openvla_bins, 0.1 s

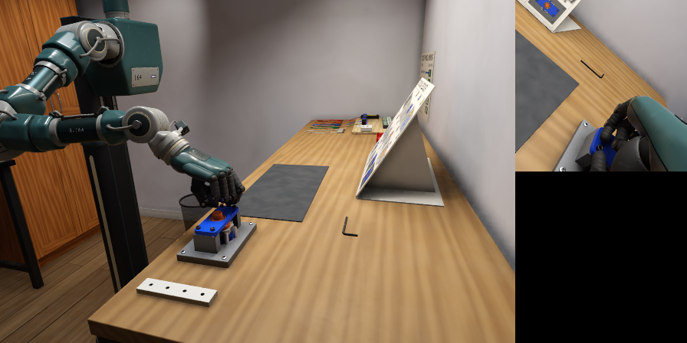R -71 76 668, 21 95 25, 95 -13 -29, 5, tips 17 33 106, 18 61 108, 6 43 73, -10 40 65, -21 38 58. Base. Camera 318, -6 -95 -30

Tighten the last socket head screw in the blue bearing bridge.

129 128 128 127 119 125 12 128 128 128 128 128 128 128 128 128 128 128 128 128 128 129 128 128 128
